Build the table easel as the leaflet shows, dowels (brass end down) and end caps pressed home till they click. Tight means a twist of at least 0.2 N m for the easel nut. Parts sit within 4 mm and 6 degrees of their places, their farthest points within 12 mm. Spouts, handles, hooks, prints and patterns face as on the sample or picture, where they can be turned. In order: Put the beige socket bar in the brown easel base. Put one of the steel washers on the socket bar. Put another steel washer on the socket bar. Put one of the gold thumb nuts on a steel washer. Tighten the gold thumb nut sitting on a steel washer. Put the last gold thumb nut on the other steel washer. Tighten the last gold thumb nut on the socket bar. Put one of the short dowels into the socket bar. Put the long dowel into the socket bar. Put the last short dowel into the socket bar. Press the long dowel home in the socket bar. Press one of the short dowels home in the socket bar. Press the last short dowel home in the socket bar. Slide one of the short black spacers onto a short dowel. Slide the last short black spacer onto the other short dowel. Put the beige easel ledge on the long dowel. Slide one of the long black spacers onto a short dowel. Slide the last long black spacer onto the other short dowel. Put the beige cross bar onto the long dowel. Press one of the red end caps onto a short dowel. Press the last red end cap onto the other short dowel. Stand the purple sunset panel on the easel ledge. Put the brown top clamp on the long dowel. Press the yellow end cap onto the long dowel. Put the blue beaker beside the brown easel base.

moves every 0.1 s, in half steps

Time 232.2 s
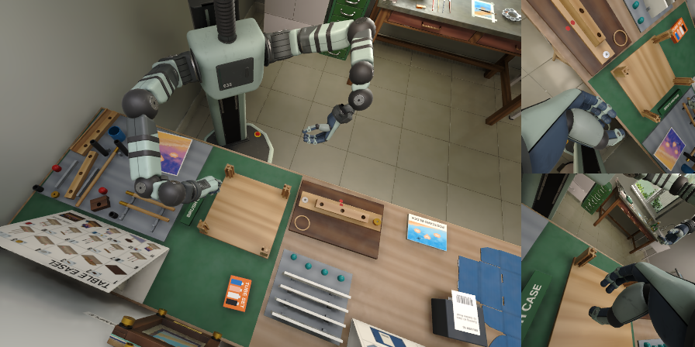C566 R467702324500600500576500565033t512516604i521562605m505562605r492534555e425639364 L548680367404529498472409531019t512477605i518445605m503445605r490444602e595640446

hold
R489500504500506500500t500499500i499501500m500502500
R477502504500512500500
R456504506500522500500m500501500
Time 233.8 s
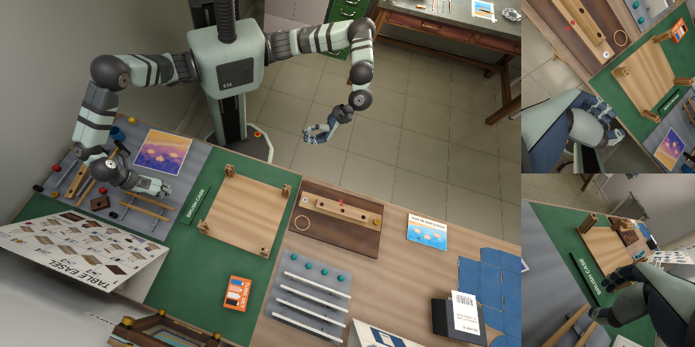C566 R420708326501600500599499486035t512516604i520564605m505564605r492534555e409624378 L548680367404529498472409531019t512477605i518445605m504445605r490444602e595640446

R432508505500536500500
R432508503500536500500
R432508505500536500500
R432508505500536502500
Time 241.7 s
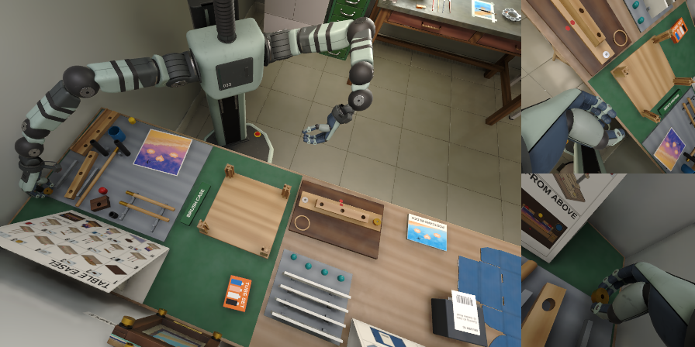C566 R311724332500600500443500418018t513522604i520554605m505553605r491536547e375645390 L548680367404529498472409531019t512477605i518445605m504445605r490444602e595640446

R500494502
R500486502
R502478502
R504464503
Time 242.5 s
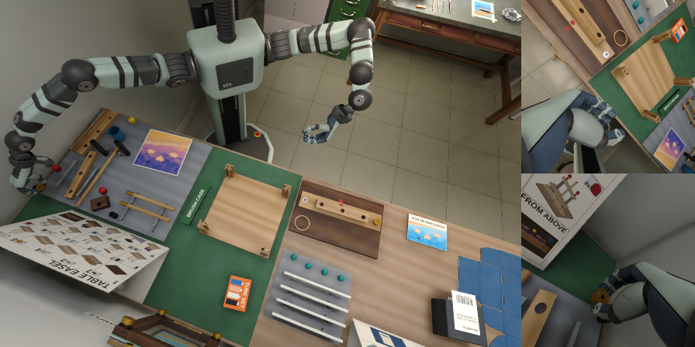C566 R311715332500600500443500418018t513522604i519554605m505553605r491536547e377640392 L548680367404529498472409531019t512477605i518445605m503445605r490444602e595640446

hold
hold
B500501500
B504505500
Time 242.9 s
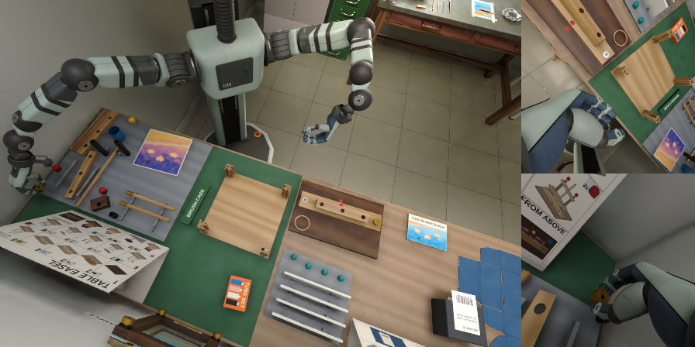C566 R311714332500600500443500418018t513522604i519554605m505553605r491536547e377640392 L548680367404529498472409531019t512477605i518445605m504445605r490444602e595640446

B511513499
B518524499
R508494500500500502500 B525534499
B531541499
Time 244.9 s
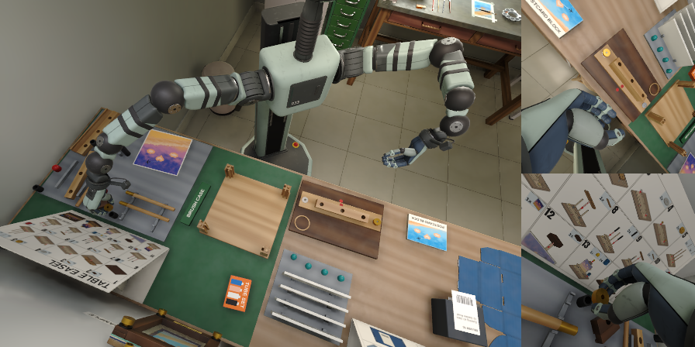C566 R377714313500600500442500419018t512522604i519554605m505553605r491536547e443640372 L614680345404529500472409532019t512477605i518445605m503445605r490444602e662640423

hold
hold
hold
hold
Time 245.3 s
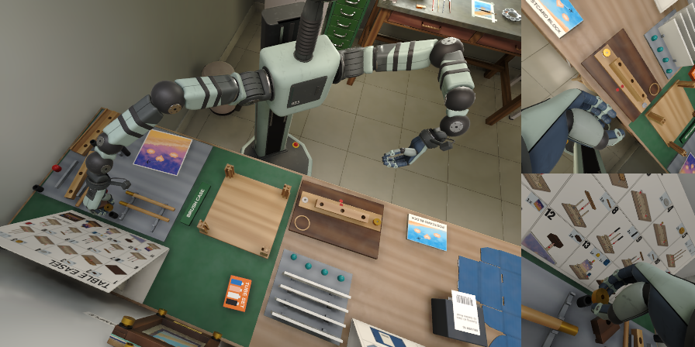C566 R376714313500600500441500419018t512522604i519554605m505553605r491536547e443640372 L614680345404529500472409532019t512477605i518445605m504445605r490444602e662640423

R514488502500498500500
R528478505500494500500
R548460506500488500500
R564448507500484500500e546444494
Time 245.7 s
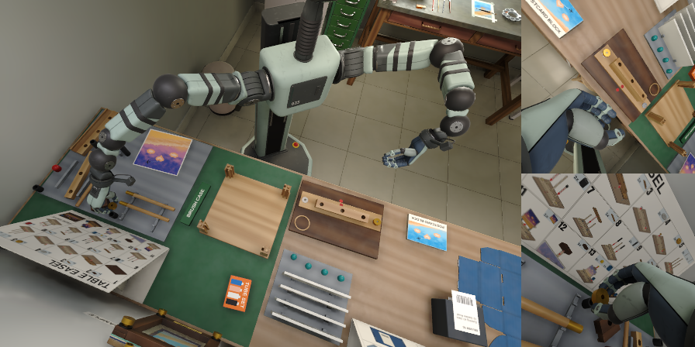C566 R384709313500600500447500415018t512522604i519554605m505553605r491536547e447634372 L614680345404529500472409532019t512477605i518445605m503445605r490444602e662640423

R574440509500480500500e556440492
R578440509500480500500e561446490
R578438508500480500500e561448499
R578438508500480498500e557450508
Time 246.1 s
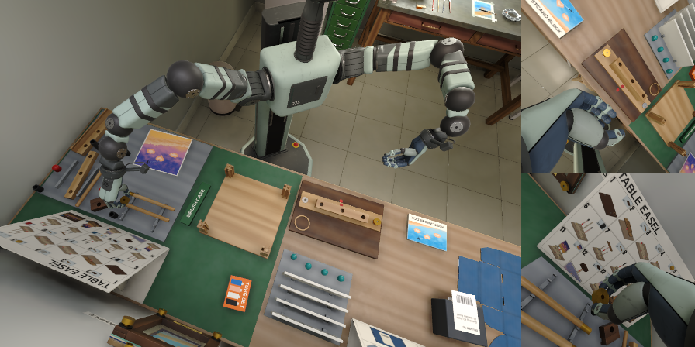C566 R398698314499600500458500409018t512522604i519554605m505553605r491536547e460622371 L614680345404529500472409532019t512477605i518445605m503445605r490444602e662640423

R578438508500480498500e560454506
R578438508500480498500e563462501
R580438508500480500500
R580440508500480500500
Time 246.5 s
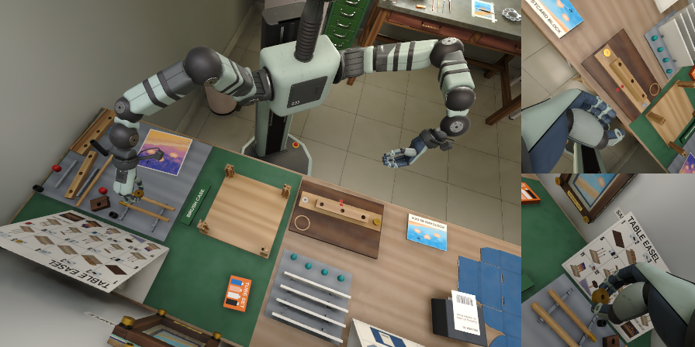C566 R414686315499600500472500404018t512522604i519554605m505553605r491536547e473613373 L614680345404529500472409532019t512477605i518445605m503445605r490444602e662640423

R578440508500480498500e556470514
R578444508500478498500e558478506
R584458509500478498500e560482506
R592472508500476500500e561482513
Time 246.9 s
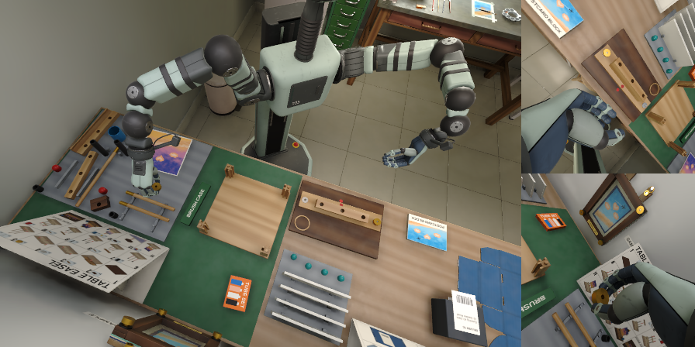C566 R434674317500600500489500401018t512522604i519554605m505553605r491536547e485607375 L614680345404529500472409532019t512477605i518445605m503445605r490444602e662640423

R598486509500474500500
R600494509500474498500
R600498509500474498500
R600498509500474498500
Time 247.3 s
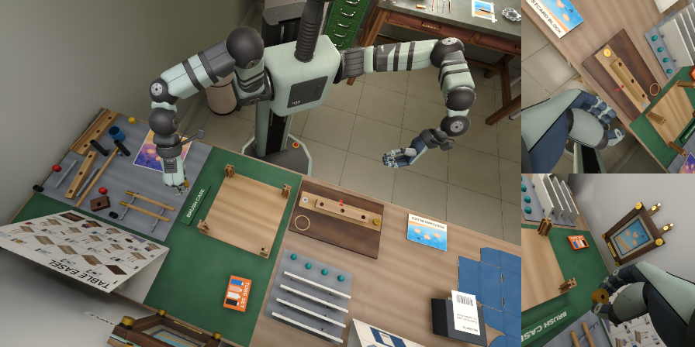C566 R455673319500600501508501400018t512522604i519554605m505553605r491536547e498604379 L614680345404529500472409532019t512477605i518445605m503445605r490444602e662640423

R600498509500474500500
R602498510500472500500
R602498510500472500500
R600498509500474498500e557504512
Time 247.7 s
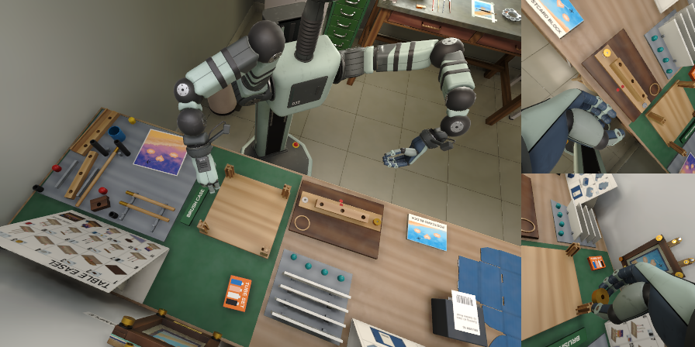C566 R474673320499600501525501403018t512522604i519554605m505553605r491536547e510603383 L615680345404529500472409532019t512477605i518445605m503445605r490444602e662640423

R598500509500474498500
R598500507500474498500
R600498507500474498500
R600498509500474500500e540504529
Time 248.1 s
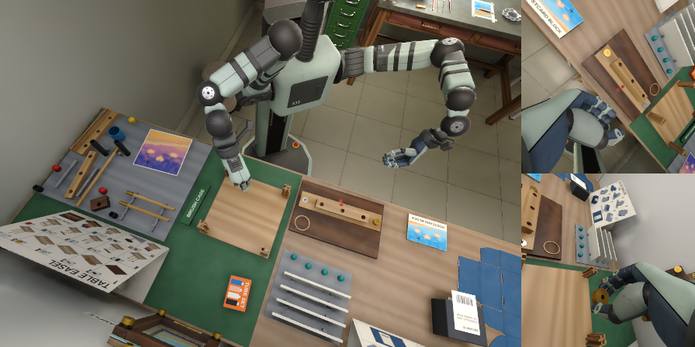C566 R499673322500600501545501411018t512522604i519554605m505553605r491536547e522604387 L615680345404529500472409532019t512477605i518445605m503445605r490444602e662640423

R600500509500474500500e523498541
R598498509500474498500e507492544
R598498509500474498500e495488542
R598498509500474500500e488488536
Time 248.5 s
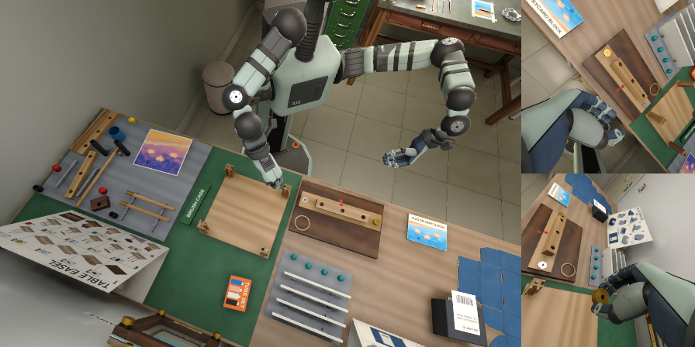C566 R520673323499600501562501421018t512522604i519554605m505553605r491536547e524603396 L615680345404529500473409532019t512477605i518445605m504445605r490444602e662640423

R596502509500474500500e494494523
R592508508500474498500e501500506
R578530506498478498500e506502491
R562552505498484498500e501504480
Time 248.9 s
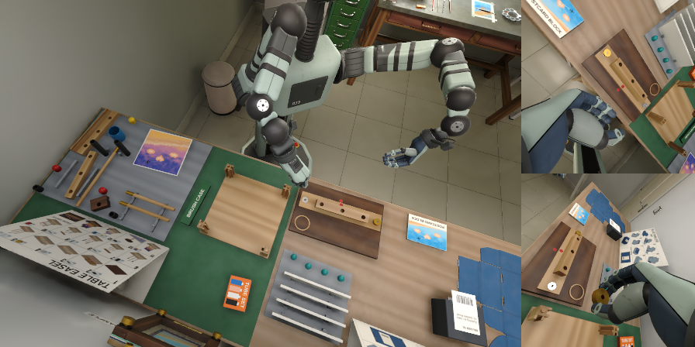C566 R539678325499600501574501433018t512522604i519554605m505553605r491536547e524602399 L615680345404529500473409532019t512477605i518445605m503445605r490444602e662640423

R544574504500488500500e490502466
R534586504500490500500e478502453
R528590505500492500500e485510445
R528590505500492498500e495518438
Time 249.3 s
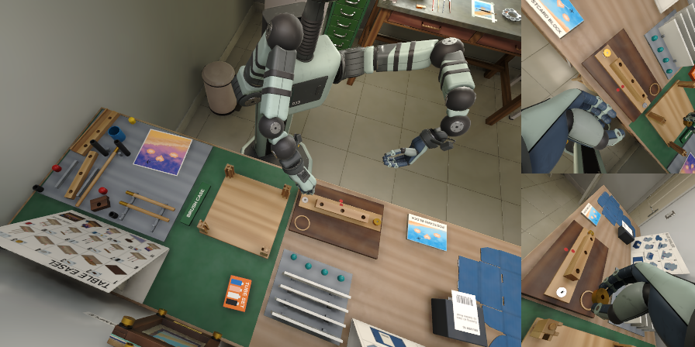C566 R546696325499600502579501438018t512522604i519554605m505553605r491536547e522603391 L615680345404529500472409532019t512477605i518445605m504445605r490444602e662640423

R528586505500492500500e499524435
R526580503498492500500
R524572502498492500500
R522564504500494500500e513532447
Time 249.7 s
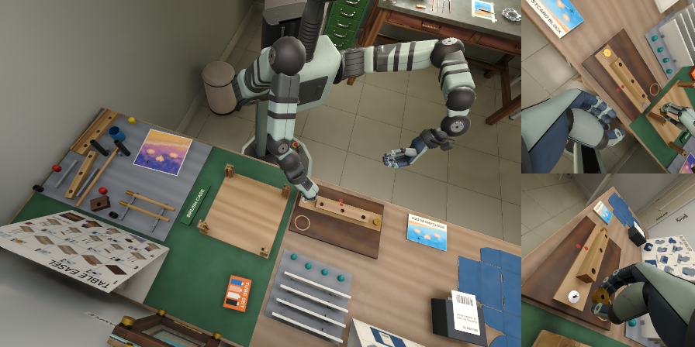C566 R552713325499600501582501443018t512522604i519554605m505553605r491536547e523609378 L615680345404529500473409532019t512477605i518445605m503445605r490444602e662640423

R518556503500496500500e501528449
R516550503500496498500e501528458
R511536504500496500500e507526469
R506522503
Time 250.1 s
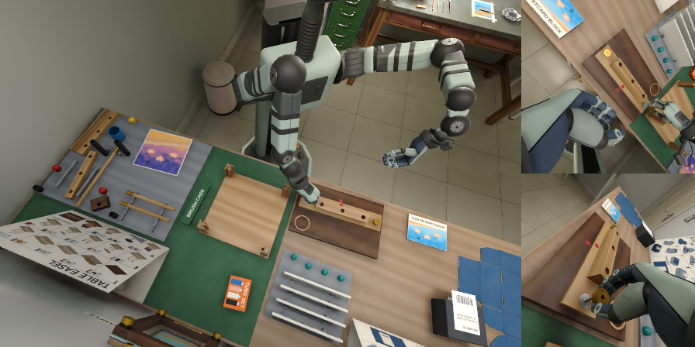C566 R556722326499600502584501445018t512522604i519554605m505553605r491536547e524615370 L615680345404529500473409532019t512477605i518445605m503445605r490444602e662640423

R502508502498498500500
hold
hold
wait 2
R496500499
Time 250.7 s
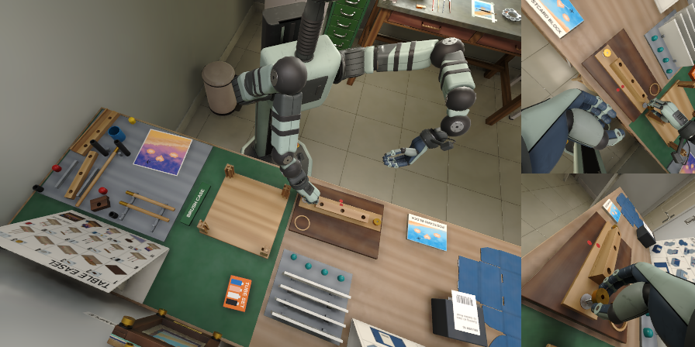C566 R556723326500600501584501446018t512522604i519554605m505553605r491536547e525615369 L615680345404529500473409532019t512477605i518445605m503445605r490444602e662640423

hold
Rt502517495m500492497
R498498502
hold
